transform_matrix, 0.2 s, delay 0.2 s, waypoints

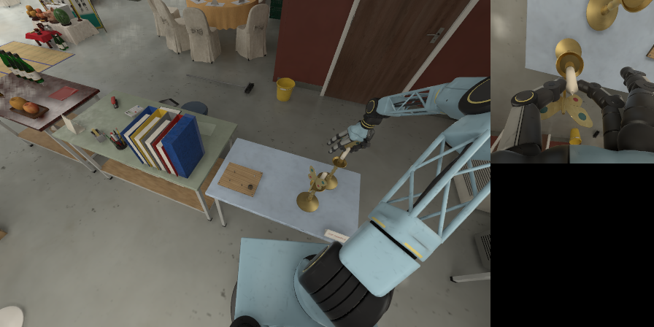R 730 -306 339, 1 6 -100, 6 100 6, 15, tips 0 -22 175, 30 94 176, 0 17 177, -30 95 176. Base. Camera 13 208 1133, 59 4 -81, 7 -100 0
matrix: -0.998 0.064 0.010 0.730 0.065 0.996 0.056 -0.306 -0.006 0.056 -0.998 0.339; gripper: 0.015; thumb: 0.000 -0.022 0.175; index: 0.030 0.094 0.176; middle: 0.000 0.017 0.177; ring: -0.030 0.095 0.176
base: 0.000 0.000 0.000

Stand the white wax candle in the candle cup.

matrix: -0.998 0.063 0.010 0.730 0.064 0.997 0.049 -0.305 -0.007 0.050 -0.999 0.328; gripper: 0.000; thumb: 0.000 -0.005 0.168; middle: 0.000 -0.009 0.165; ring: -0.030 0.095 0.177
